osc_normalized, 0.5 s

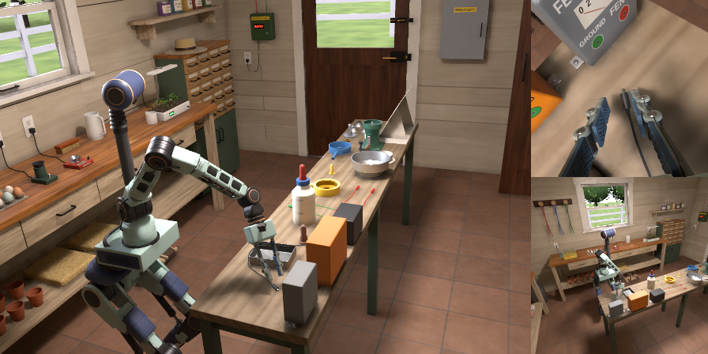R 604 -19 61, 41 -32 -86, -62 -79 0, 34. Base. Camera 1196 -1373 1078, -37 84 -40, 92 37 -7

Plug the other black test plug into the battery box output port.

[-0.002, -0.044, -0.079, -0.009, -0.002, -0.009, 0.51, 0.000, 0.000, 0.000]
